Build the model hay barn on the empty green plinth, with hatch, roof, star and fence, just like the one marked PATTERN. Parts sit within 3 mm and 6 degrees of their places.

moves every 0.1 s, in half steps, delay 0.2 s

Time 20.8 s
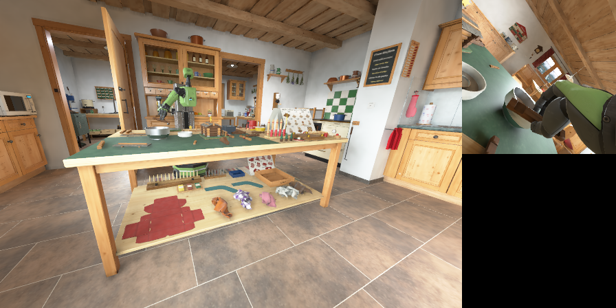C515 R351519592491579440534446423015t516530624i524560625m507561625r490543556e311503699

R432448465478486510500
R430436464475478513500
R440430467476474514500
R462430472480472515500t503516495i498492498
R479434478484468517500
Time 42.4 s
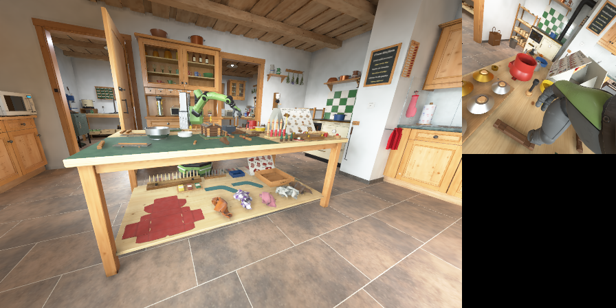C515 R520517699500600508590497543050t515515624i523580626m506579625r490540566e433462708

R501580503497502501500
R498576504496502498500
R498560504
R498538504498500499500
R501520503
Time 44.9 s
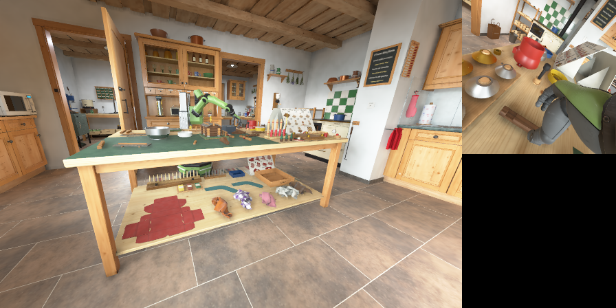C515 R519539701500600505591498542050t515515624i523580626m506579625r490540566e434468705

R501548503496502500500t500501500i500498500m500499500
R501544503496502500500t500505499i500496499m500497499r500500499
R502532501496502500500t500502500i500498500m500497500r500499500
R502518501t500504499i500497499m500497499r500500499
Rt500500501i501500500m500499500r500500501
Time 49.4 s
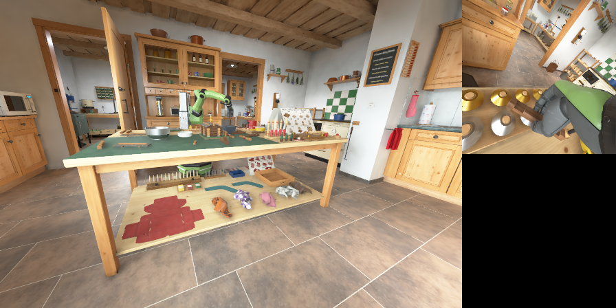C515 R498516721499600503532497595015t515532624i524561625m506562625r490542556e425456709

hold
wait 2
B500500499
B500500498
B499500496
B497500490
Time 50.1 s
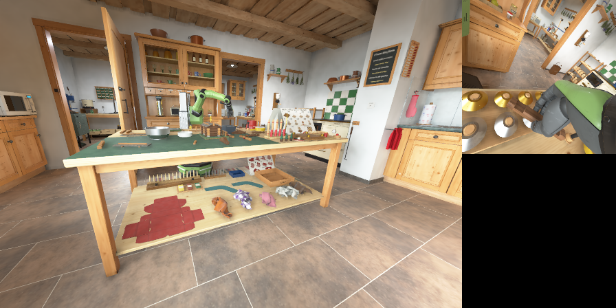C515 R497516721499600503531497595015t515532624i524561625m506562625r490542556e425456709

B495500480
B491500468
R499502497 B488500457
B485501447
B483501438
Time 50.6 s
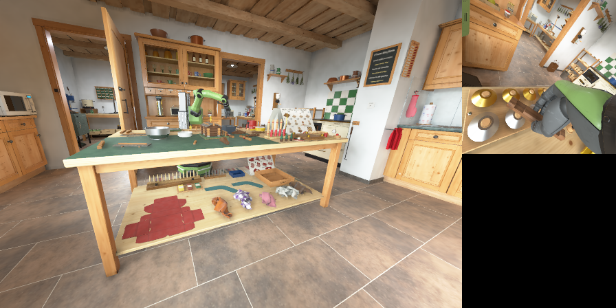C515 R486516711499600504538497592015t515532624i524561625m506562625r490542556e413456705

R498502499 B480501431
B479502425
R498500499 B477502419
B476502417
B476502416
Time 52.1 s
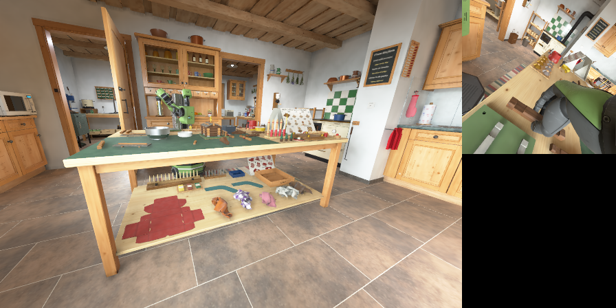C515 R359516671502600503591496542015t515532624i524561625m506562625r490542556e306457712

R522500486 B498501492
hold
hold
hold
hold
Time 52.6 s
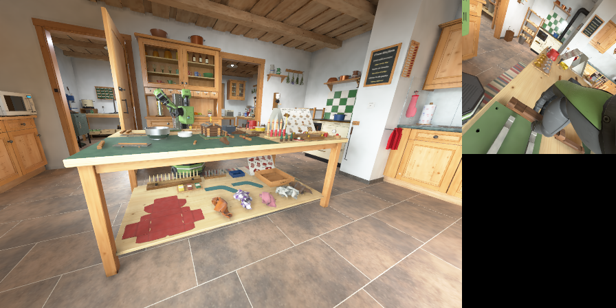C515 R351516672502600503593497538015t515532624i524561625m506562625r490542556e297456717

hold
hold
B500500503
B500500508
B500500512
B500500509
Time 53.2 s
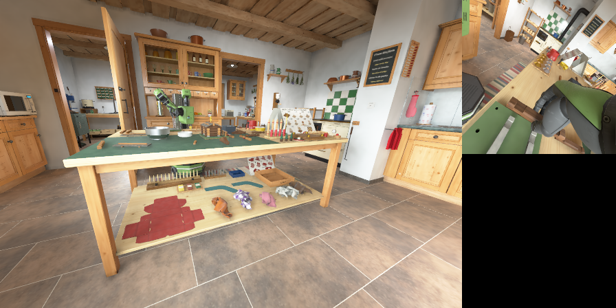C515 R352516672502600503592497538015t515532624i524561625m506562625r490542556e298456716

hold
hold
hold
hold
R521510483500500500500
R522520481
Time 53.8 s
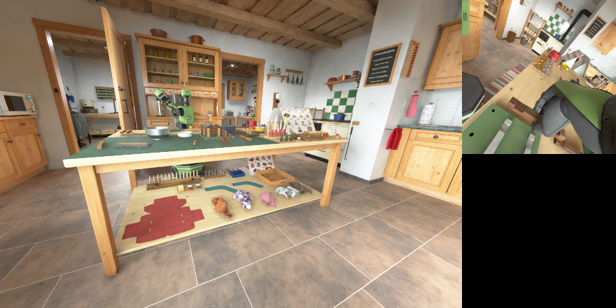C515 R355516672502600503592497540015t515532624i524561625m506562625r490542556e300456715

R522538479
R523554478500502500500
R521574477
R521582479
R520578480499500502500
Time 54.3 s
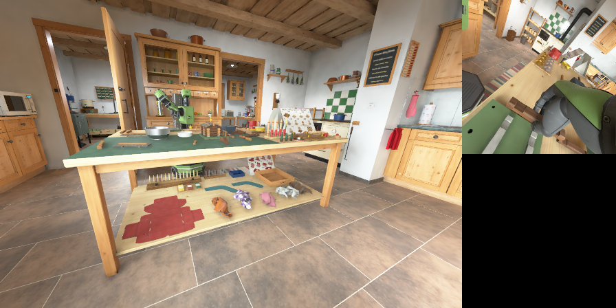C515 R356525671502600503592497539015t515532624i524561625m506562625r490542556e301460713

R519564482499502502500
R518548484
R516534483
R519520482
hold
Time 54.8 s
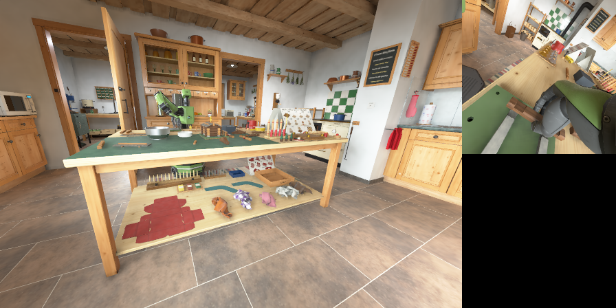C515 R355541671501600502592498538015t515532624i524561625m506562625r490542556e301465709

hold
hold
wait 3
R517512486
R516518488
R517516486502500501500
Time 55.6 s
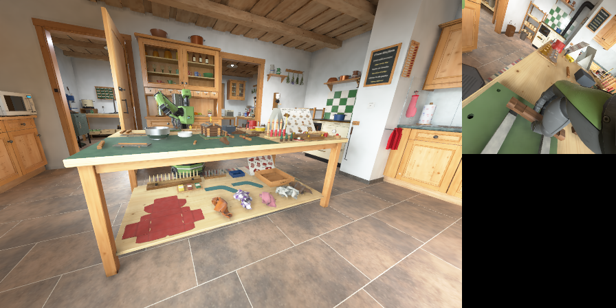C515 R355543671501600502592498538015t515532624i524561625m506562625r490542556e301466709

hold
hold
hold
hold
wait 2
R520508485
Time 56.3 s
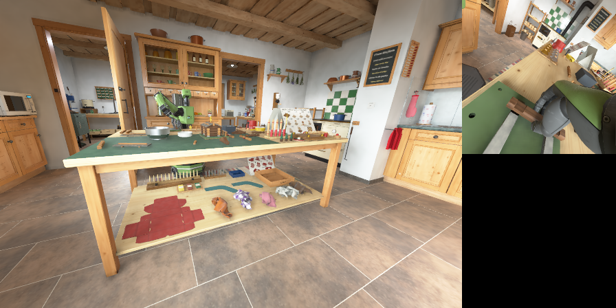C515 R355544671501600502592498538015t515532624i524561625m506562625r490542556e301466709

R521512483498500499500
R521514483
R518516484
R518518484
R520518485
hold
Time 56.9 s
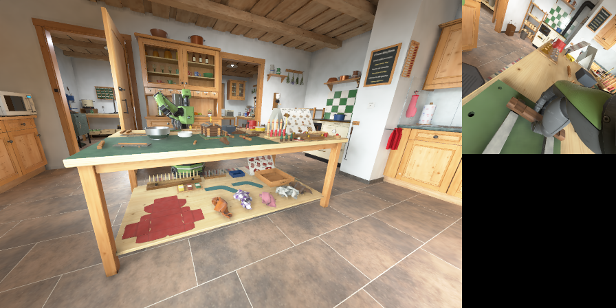C515 R355545671501600501593499538015t515531624i524561625m506562625r490542556e301467708

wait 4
R521508483500500500500
R523502482
R522498481
R523494484
R521496483
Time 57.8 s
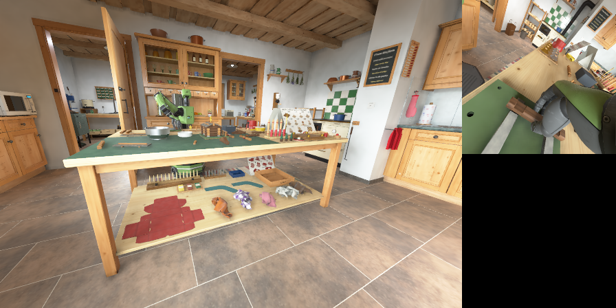C515 R356545671501600501593499538015t515531625i524561625m506561625r490542556e301466709

hold
R518508484
R518512484
hold
hold
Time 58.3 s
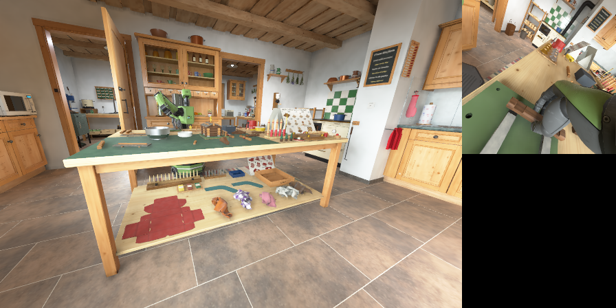C515 R356544671501600501593499538015t515531625i524561625m506561625r490542556e301466709

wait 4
R517506486
R516508488503500499500
R516508488
R517506486
hold
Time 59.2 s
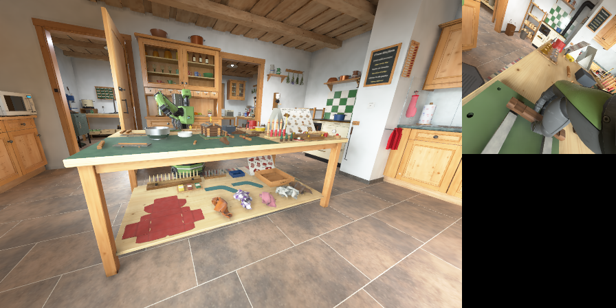C515 R356544671501600501593498538015t515531625i524561625m506561625r490542556e301466709

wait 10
R518508484499500497500t501518494i499493498r500501499
hold
hold
hold
hold
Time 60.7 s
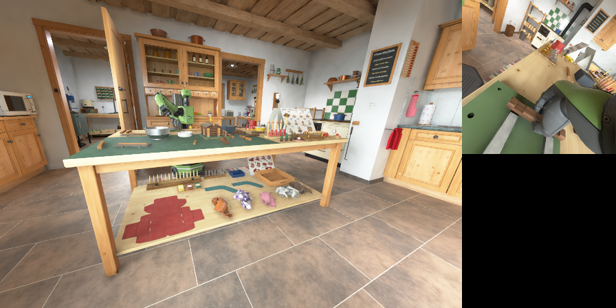C515 R355544671503600501593497538015t515532624i524561625m506562625r490543555e300467709

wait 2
R521508483502502501500
R521510483502504501500
R521512483
R519516482
R520518485501500503500
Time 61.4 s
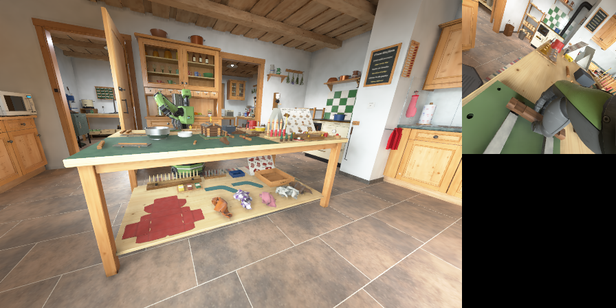C515 R355545671502600501593497536015t515532624i524561625m506562625r490543555e300467709

R520520485
Rt503517495
hold
hold
hold
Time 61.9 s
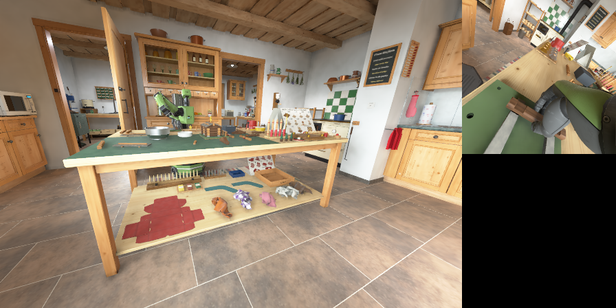C515 R355545671501600501593499536015t515531624i524561625m506561624r490543555e301467709

R520516485
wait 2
R521510483500500500500
R524502480
R524496480
R522494481
R520496485
hold
R518510484
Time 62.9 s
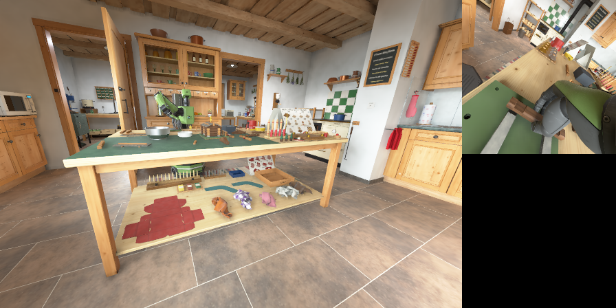C515 R356544670501600501593499536015t515531624i524561625m506562625r490543555e301466709

R518512484
hold
hold
hold
hold
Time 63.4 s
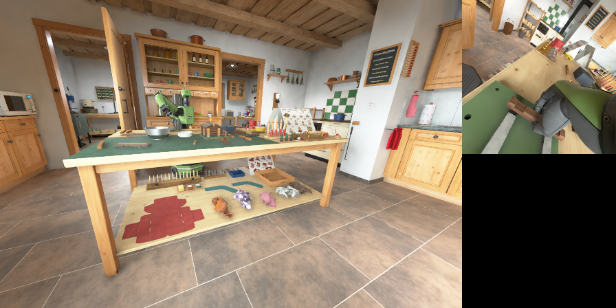C515 R356544671501600501593499536015t515531624i524561625m506562625r490543555e301466709

hold
hold
R517508486501498498500
R516510488500498496500
hold
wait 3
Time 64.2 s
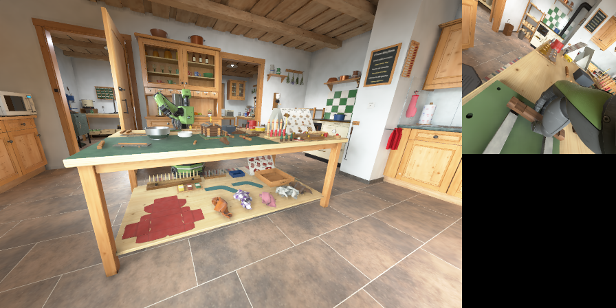C515 R356544671503600500593497537015t515531624i524561625m506562625r490543555e299466709

hold
R518508484
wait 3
R518508484501500498500
R515508485500500496500
R515512485
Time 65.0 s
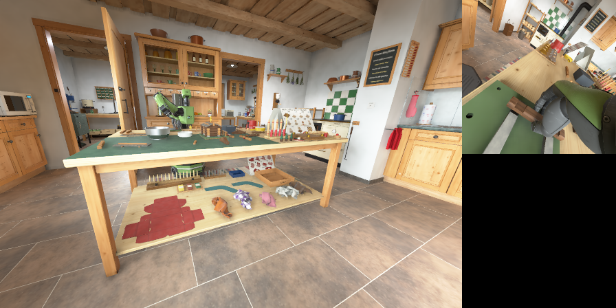C515 R356545671503600500593497536015t515531624i524561625m506562625r490543555e299467709

R517516486
R520518485
R520518485
R519518482
hold
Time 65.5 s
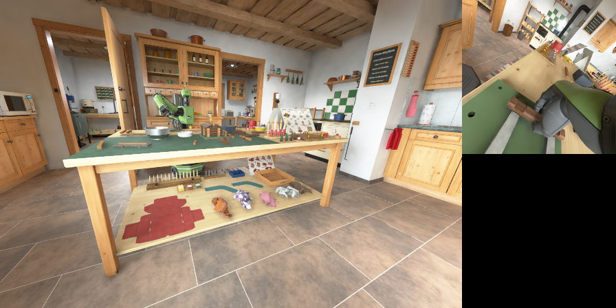C515 R355546671505600500593495537015t515531625i524561625m506562625r490543555e298468709

R521510483500498500500
R519510482
hold
hold
hold
hold
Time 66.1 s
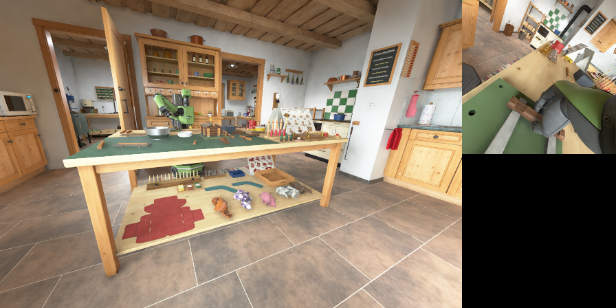C515 R355546671505600500593496537015t515531624i524561625m506562625r490543555e298468709

hold
Rt501509498i499496499m500497499
Rt500501500i500499500m500499500
Rt500498500i500502500m500501500
Rt500497500i500503500m500503500
Rt500496500i500504500m500504500
Rt500493500i500507500m500507500r500499503
Rt500492500r500499505
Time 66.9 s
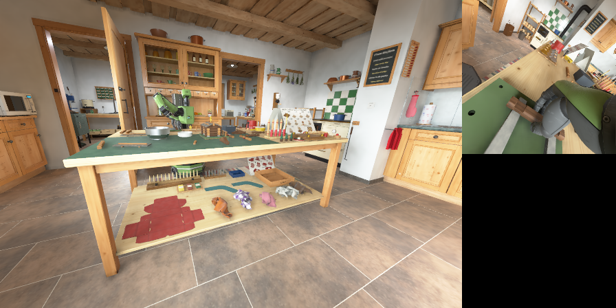C515 R355546671505600500593496537020t515529624i524564626m506564625r490543555e298468709

Rt500492500r500499505
Rt500493500r500499505
Rr500499505
R519504482t499496500r500499505
R519492482r500499503
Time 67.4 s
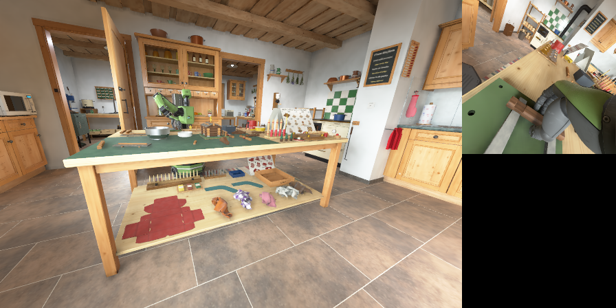C515 R355546671505600500593496537033t515522624i524570626m506570625r490541562e298468709

R519476482503500499500t500501500
R521458483503500499500t500503500
R521454483503500499500
R519462482503500499500t500502500
R518478484
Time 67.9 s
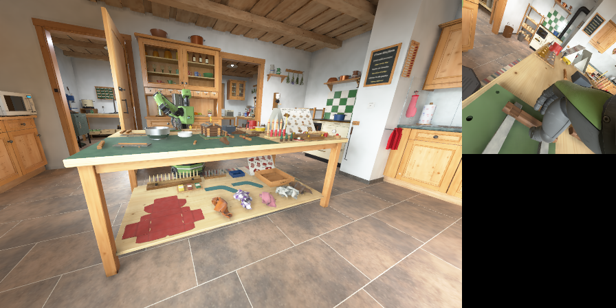C515 R356539671505600501593495537034t515521624i524570626m506570625r490540566e298466710

R518492484
hold
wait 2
Ri499502500m500499500
Rt500492502i498511502m499492496
Rt500480502i496523502m499481479
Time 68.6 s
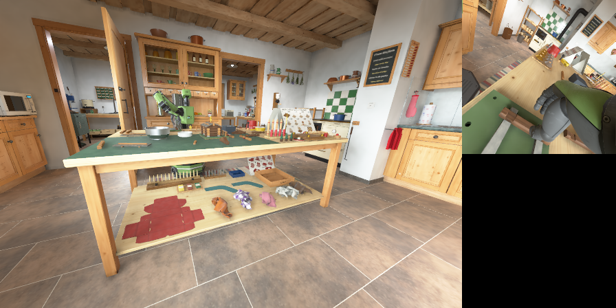C515 R356534671506600502593494537033t515523624i524570626m506570625r490540566e298464711

Rt500471500i494528499m500475460
Rt500474497i494523496m501484459
Rt500484497i495513496m501495476
Rm501498491
Rm500499495
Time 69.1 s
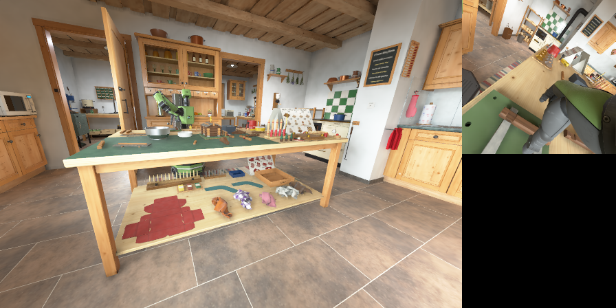C515 R356535671506600502593494537069t515490624i516604624m506544579r490540566e298464711

hold
hold
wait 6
R520498489500498500500t500503501i500490502
R520488494501494498500t500511501i500483499
R521472503501490498500i500484497
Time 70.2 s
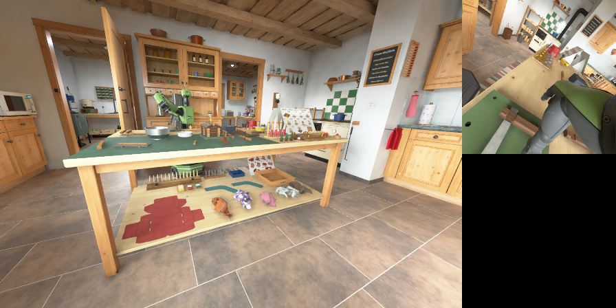C515 R356535671506600502593494537072t515488623i515606624m506543575r490540566e298464711

R522458510502486496500t500512500i500487489
R521444521500482496500t500509495i501488484
R519436526500480496500t500511489i501490487
R515440524500480496500t501512483i501490493
R514450522502484496500t501511487i500497499
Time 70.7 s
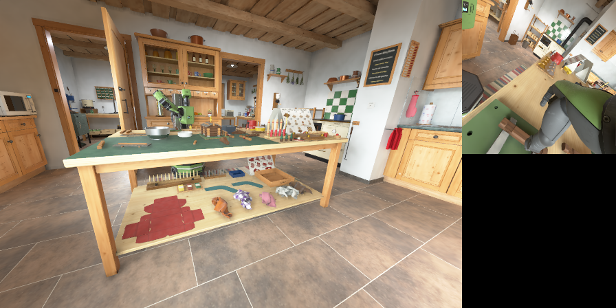C515 R356524677509600502587491548040t515506622i516578611m506543575r490540566e296458716

R514464513501488498500t501512492i500496500
R514476504501492498500t499501500m500500499
R515488496t500502499i500498500
R517496492502498501500t501502499i500499500
Rt501502499
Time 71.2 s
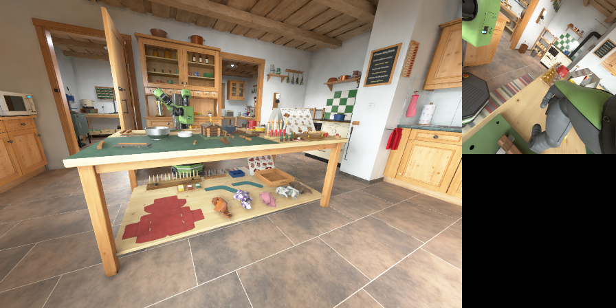C515 R356514684511599503581489558023t516519608i517571608m506543574r490540566e294455719

Rt500503499i500496499r500500499
Rt500501500i500499500m500500501r500500501 B501500499
Rt500501500i500501500 B508500490
R519498487r500500501 B518500477
Ri500501500 B525499468
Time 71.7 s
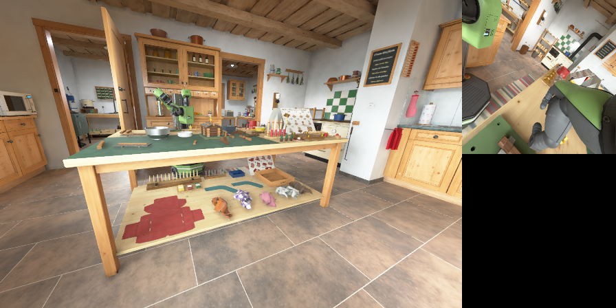C515 R355514684510599504581489558018t517523606i517569607m506543574r490540566e294455718

B521499472
B512500488
B507500510
B512500530
R524500486 B521501546
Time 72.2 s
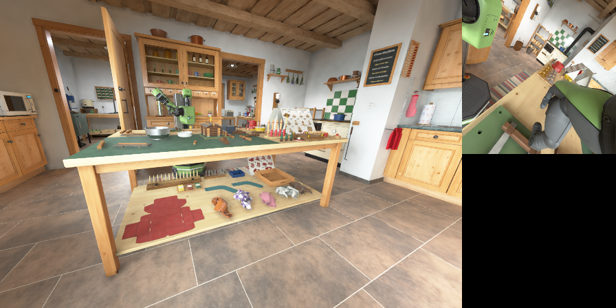C515 R351514676511599503585489551019t517523606i517571608m506543575r490540567e294455715

B528502560
B532502567
B534502569
B533502567
B530502562
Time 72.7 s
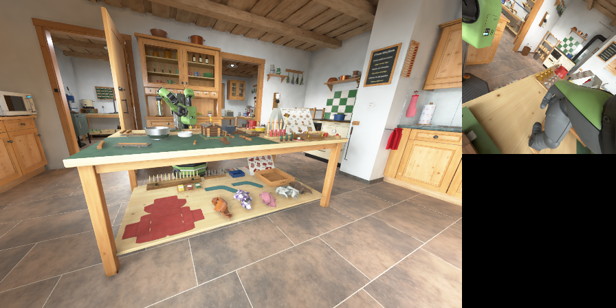C515 R382514671510599505575490565019t517523606i517571608m506543575r490540567e318455700

B525501550
B517500533
B510500520
hold
R489494504
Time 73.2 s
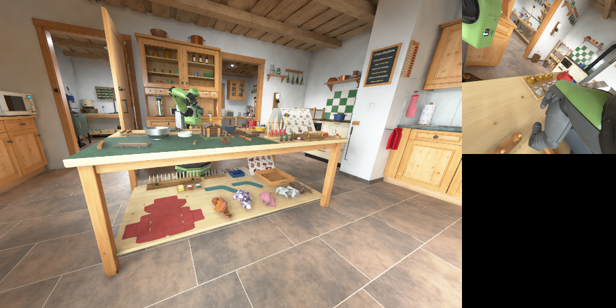C515 R423515670507599507561490578019t517523606i517571608m506543575r490540567e350454687

R499504497
hold
hold
hold
hold
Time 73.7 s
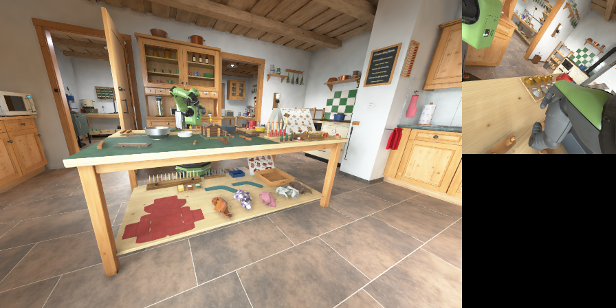C515 R424513671508599507560489579019t517523606i517571608m506543575r490540567e352454687

hold
R501514498
R502528496
R503550493502498501500
R501566492
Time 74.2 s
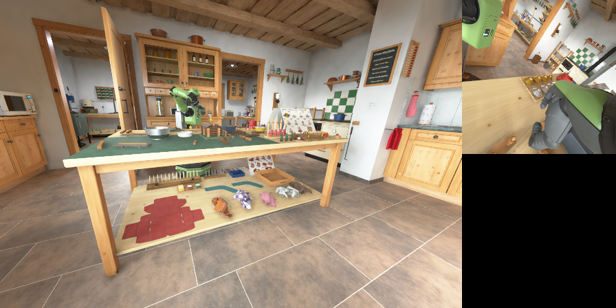C515 R424515671508599507560489579019t517523606i517571608m506543575r490540567e352455687

R500574491504498502500
R497568492
R498554495502498501500
R497536497
R499518497
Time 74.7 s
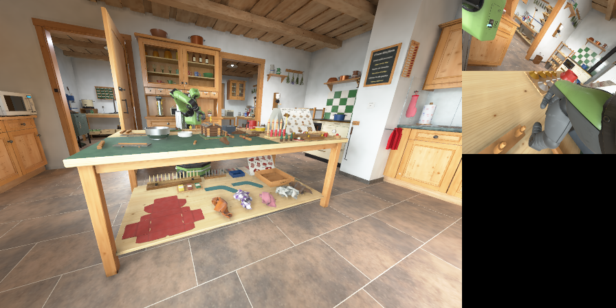C515 R424531669507599509559488580019t517523606i517571608m506543575r490540567e355462682

hold
hold
R502502501
hold
hold
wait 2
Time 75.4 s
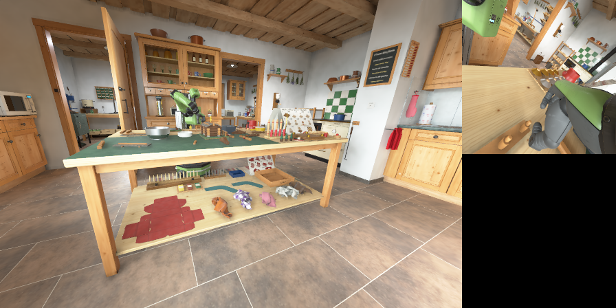C515 R424534669507599509559488580019t517523606i517571608m506543575r490540567e356463681

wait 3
R500512500
R499524502t500504500i500496500
R499540502500502500500t500502499i500498499m500500499r500500499
R500550500t500503500i500497500
R500550500500504500500t500501499i500498499
R500540500500506500500t501504499i501495499m500500497r500500498
R500530500500506500500t500499500i500499500m500500501r500500501
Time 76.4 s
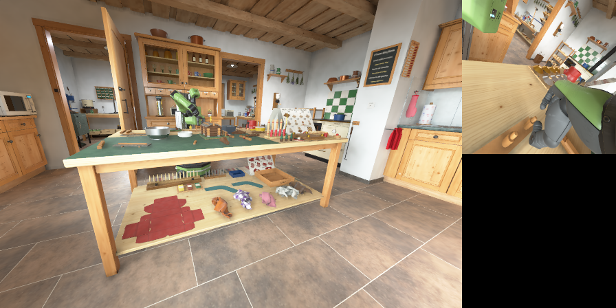C515 R424541669507599510559488580015t517525606i517568607m506543574r490540566e356465679

R501522498500504500500t500503500i500497500m500500499r500500499
R501514498t500499501i499502501m500500502r500500501
R503506499500502500500
hold
Ri500501500
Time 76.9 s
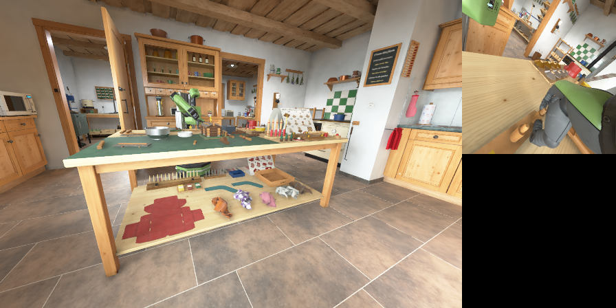C515 R424548669508599510562488577012t517528606i517566607m506543573r490540565e356468678

hold
hold
R500504500
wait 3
R501502498499500502500
hold
R502502501
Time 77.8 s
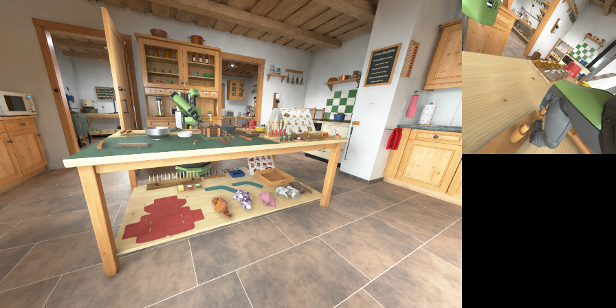C515 R424548669508599510563488577014t517527606i517567608m506543574r490540566e356468678

hold
hold
hold
R503502499t500504500i500496500
Rt500505500i500495500
hold
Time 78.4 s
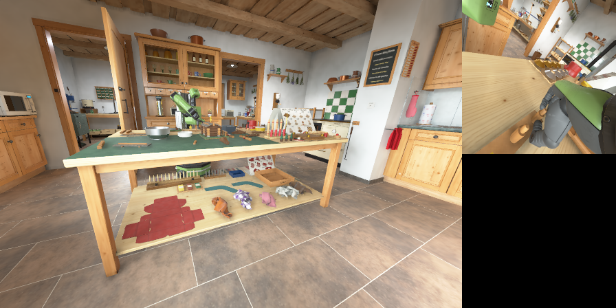C515 R424548669507599509563488577013t517527606i517567608m506543574r490540566e357468678

Ri500495500
Ri500495500
Rt500501500i500495500
Rt501503500i501495500
Rt500502500i500497500
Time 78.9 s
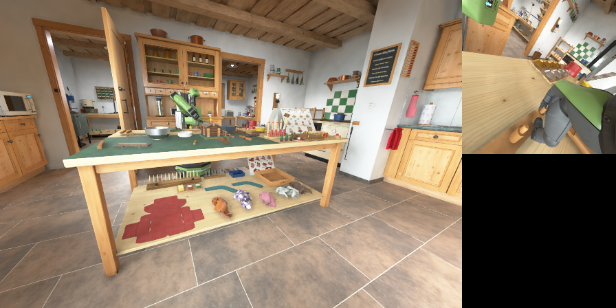C515 R424548669507599509563489577005t517532606i518560608m506543574r490540566e357468678

Rt500501499i500498499
Rt501504497i501496497m500500497r500500497
Rt501506497i501494496
Rt501506497m500500497r500500497
Rt500507497i501493497m500500497r500500497
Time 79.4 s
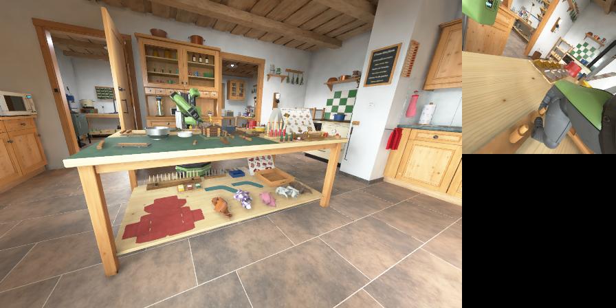C515 R424548669507599509563489577002t518533606i518558608m506543572r490540564e357468678

Rm500500497
Rm500500497r500500497
Rt501508496i502493496m500500497r500501497
R502496501m500500497
R500486500503500499500m500500497r500501498
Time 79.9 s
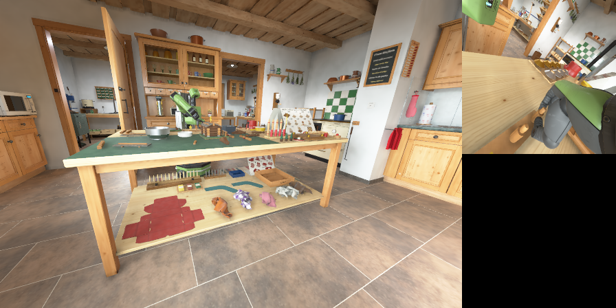C515 R424548669507599509563489577002t518533606i519557608m506543567r490541559e357468678

R500474500m500500497r500501498
R500464500503500499500
R501446503503496499500m500501499r500501499
R498432505500492500500
R493420515498482499500
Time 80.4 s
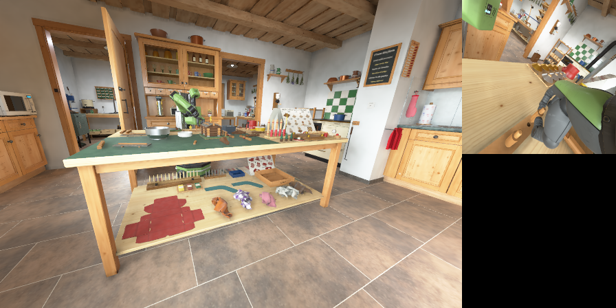C515 R424541669507599511562487577002t518534606i520557608m506543564r490542557e355466679

R490418522496474498500
R488428523495472498500
R487442518496476500500
R488460512497484501500
R491476509498490499500
